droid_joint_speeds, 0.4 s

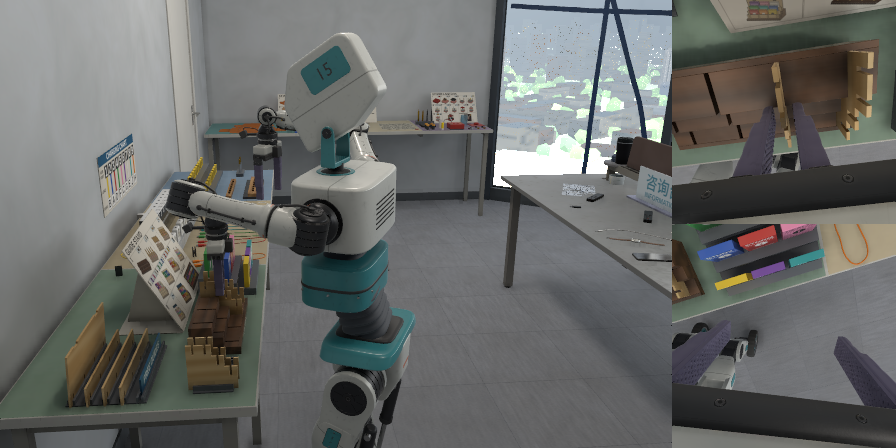R joints 129 60 -113 92 -71 101 -150, 450 -370 323, 0 0 -100, 0 -100 0, 128. L joints 101 7 -113 87 103 -69 100, 445 -7 108, 0 0 -100, 42 -91 0, 22. Torso joints 391. Base. Camera -471 1466 864, 33 -89 -31, -94 -34 0

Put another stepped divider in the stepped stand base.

[0.00, 0.00, 0.00, 0.00, 0.00, 0.00, 0.00, 0.00, 0.10, 0.04, 0.09, 0.03, 0.07, -0.11, -0.02, 0.83, 0.000, 0.000, 0.000, 0.000]
